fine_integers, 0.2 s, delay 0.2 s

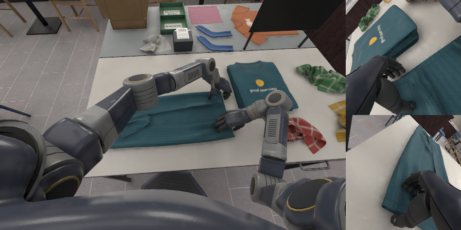R 390 -207 817, -1 5 -100, -21 98 5, 66, tips 15 6 125, 21 87 125, 4 87 125, -13 87 121, -27 89 109. L 570 -166 816, -1 2 -100, -21 98 2, 67, tips 15 -5 124, 21 -88 126, 4 -87 126, -13 -89 122, -28 -91 109. Base. Head 8 62. Camera 98 8 1451, 46 7 -88, 14 -99 0
38960,-20718,81662,3236,-31178,-834,6556,1487,631,12461,2116,8687,12528,359,8687,12527,-1271,8745,12140,-2716,8947,10910,57028,-16592,81591,3293,-31212,-377,6731,1500,-519,12440,2130,-8753,12561,373,-8747,12554,-1260,-8872,12204,-2760,-9064,10868,0,0,0,1411,10806

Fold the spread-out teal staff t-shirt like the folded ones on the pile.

38996,-20681,81491,3243,-31182,-823,6688,1489,599,12460,2113,8791,12527,458,8782,12523,-1266,8726,12140,-2702,8951,10927,56990,-16507,81237,3303,-31222,-382,6669,1507,-550,12443,2132,-8734,12561,366,-8758,12566,-1257,-8884,12204,-2746,-9043,10829,1,-5,1,1410,10804
